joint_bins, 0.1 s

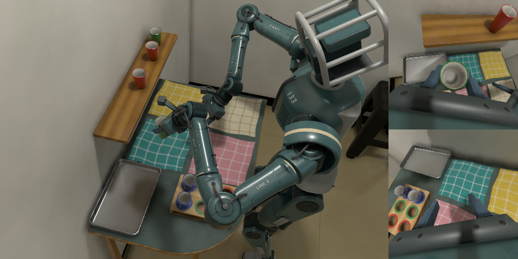R joints 96 30 -120 124 34 -55 87, 437 -31 963, 55 33 -77, 52 -85 1, 70. L joints 83 52 -72 117 64 -74 45, 524 158 1128, 61 -23 -76, -35 -94 0, 54. Torso joints 460. Base. Camera 239 876 2064, 14 -61 -78, -97 -26 2

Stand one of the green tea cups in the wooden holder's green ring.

133 137 127 130 132 129 124 163 121 141 128 139 128 136 125 117 131 128 128 128
